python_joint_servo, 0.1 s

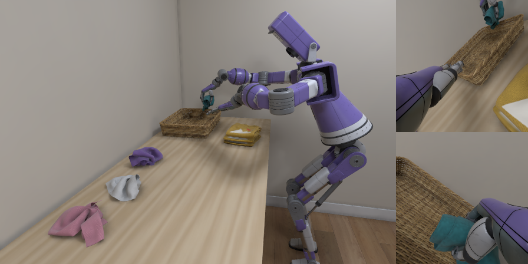R joints 107 41 -70 67 61 -61 25, 711 -263 961, 6 1 -100, 100 4 6, 21, tips 15 25 124, 21 61 125, 4 61 125, -12 57 122. L joints 106 66 -83 128 49 -53 48, 501 158 943, 16 -7 -98, -89 42 -17, 30, tips 55 -104 74, 27 -143 97, 4 -153 102, -17 -145 97. Torso joints 396. Base. Camera 243 1521 1333, 27 -91 -30, -96 -28 -3
right.servo_j([1.872, 0.708, -1.216, 1.176, 1.064, -1.064, 0.442])
right.gripper.move(0.021)
right.move_thumb(0.015, 0.025, 0.124)
right.move_index(0.021, 0.061, 0.125)
right.move_middle(0.004, 0.061, 0.125)
right.move_ring(-0.012, 0.057, 0.122)
left.servo_j([1.842, 1.160, -1.453, 2.238, 0.858, -0.930, 0.838])
left.gripper.move(0.030)
left.move_thumb(0.055, -0.104, 0.074)
left.move_index(0.027, -0.143, 0.097)
left.move_middle(0.004, -0.153, 0.102)
left.move_ring(-0.017, -0.145, 0.097)
torso.move(0.396)
base.move(0.000, 0.000, 0.000)

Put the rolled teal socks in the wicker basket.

right.servo_j([1.855, 0.652, -1.220, 1.056, 1.057, -1.031, 0.409])
right.gripper.move(0.019)
right.move_thumb(0.015, 0.027, 0.124)
right.move_index(0.021, 0.059, 0.124)
right.move_middle(0.004, 0.061, 0.124)
left.move_thumb(0.056, -0.104, 0.075)
left.move_index(0.027, -0.144, 0.097)
